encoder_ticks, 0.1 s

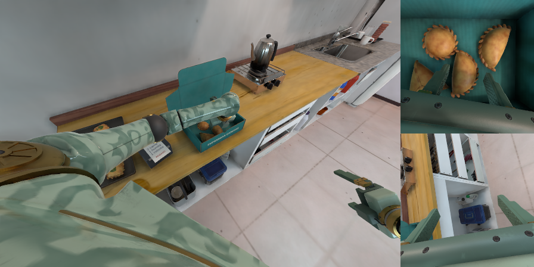R joints 12 73 -32 126 45 -50 -67, 453 -318 107, 71 20 -68, -38 -70 -61, 110. L joints 56 17 -57 72 67 -114 -55, 579 183 38, 26 24 -94, 73 -69 2, 65. Torso joints 419. Base. Head 28 50. Camera 109 36 552, 57 30 -77, 47 -88 0
2181,2882,1689,3484,2555,1481,1281,110,2690,2243,1400,2863,2810,755,1423,65,419,0,0,2048,2367,2616

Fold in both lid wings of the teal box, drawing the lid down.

2181,2882,1689,3484,2555,1481,1281,110,2713,2251,1423,2907,2875,662,1468,65,420,0,0,2048,2366,2616
